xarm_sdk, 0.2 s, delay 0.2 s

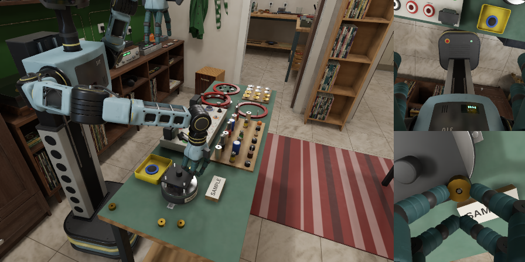R 600 -218 103, 0 0 -100, 53 85 0, 18, tips 17 -17 130, 19 17 130, -19 6 127, -19 -6 127. L 412 0 510, 0 0 -100, 0 -100 0, 112, tips 19 66 131, 19 -66 131, -19 -66 131, -19 66 131. Base. Camera 702 -811 680, -14 82 -56, 98 19 3
right.set_servo_cartesian([600.0, -218.2, 102.8, -179.8, -0.2, 148.2])
right.set_gripper_position(137)
right.move_thumb(17.2, -16.9, 130.1)
right.move_index(18.6, 17.2, 130.5)
right.move_middle(-18.6, 5.8, 127.5)
right.move_ring(-18.6, -5.7, 127.5)
left.set_servo_cartesian([411.8, 0.2, 510.0, -179.9, 0.0, 0.0])
left.set_gripper_position(850)
left.move_thumb(18.6, 66.1, 131.0)
left.move_index(18.6, -66.1, 131.0)
left.move_middle(-18.6, -66.1, 131.0)
left.move_ring(-18.6, 66.1, 131.0)
base.move(0.0, 0.0, 0.0)

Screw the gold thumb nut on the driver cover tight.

right.set_servo_cartesian([602.9, -209.2, 103.0, -179.9, -0.3, 178.0])
right.set_gripper_position(223)
right.move_thumb(17.0, -22.7, 130.2)
right.move_index(18.6, 23.2, 130.6)
right.move_middle(-18.6, 11.6, 127.9)
right.move_ring(-18.6, -11.6, 127.9)
left.set_servo_cartesian([411.9, 0.1, 510.0, -179.8, 0.0, 0.0])
